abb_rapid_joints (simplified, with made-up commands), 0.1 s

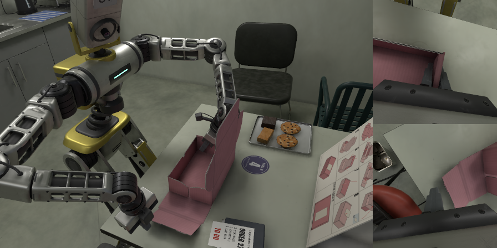R joints 85 76 -104 112 -88 66 -135, 366 -312 805, 0 21 -98, 20 96 21, 0. L joints 89 24 -117 86 -63 77 -127, 364 108 777, -48 -2 -88, -2 100 -2, 13. Torso joints 353. Base. Camera 737 -702 1521, -39 72 -58, 89 45 -6
T_ROB_R: MoveAbsJ [85.3,76.3,-104.4,112.3,-87.9,66.0,-134.5], v10, fine, tool0;
T_ROB_R: g_MoveTo 0.0;
T_ROB_L: MoveAbsJ [88.5,24.4,-116.8,86.1,-63.0,77.1,-126.7], v10, fine, tool0;
T_ROB_L: g_MoveTo 12.5;
Set_torso [353.5];
Set_base [0.0,0.0,0.0];

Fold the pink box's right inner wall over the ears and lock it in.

T_ROB_R: MoveAbsJ [85.3,75.3,-104.3,111.3,-87.6,66.2,-134.6], v40, fine, tool0;
T_ROB_L: MoveAbsJ [84.9,22.3,-117.2,79.3,-59.8,81.2,-131.0], v300, fine, tool0;
T_ROB_L: g_MoveTo 12.4;
Set_torso [352.0];
Set_base [0.0,0.1,0.0];
